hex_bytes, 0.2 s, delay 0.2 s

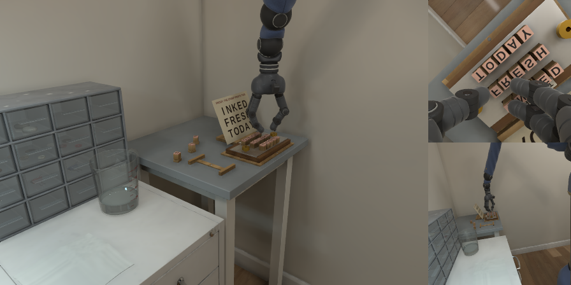R 175 329 1009, 1 100 1, -100 1 -9, 23, tips 0 -24 177, 15 22 178, -15 22 178. Base. Camera 409, 0 36 93, 100 1 0

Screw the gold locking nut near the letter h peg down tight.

8298527FD8007FB3CCD9D800800800800800800800800800800800800
